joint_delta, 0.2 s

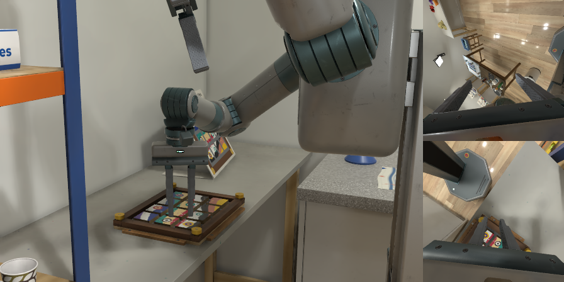R joints 49 30 -71 128 60 -107 158, 414 -100 94, -1 0 -100, 94 34 0, 35. L joints 157 16 -134 132 150 -99 75, 273 261 519, -41 65 -64, -1 -70 -71, 128. Torso joints 876. Base. Camera 35 999 539, 26 -94 -23, -96 -27 1

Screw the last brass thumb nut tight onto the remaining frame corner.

R603431474422569513523529 L501500500501501501501500 B500500500
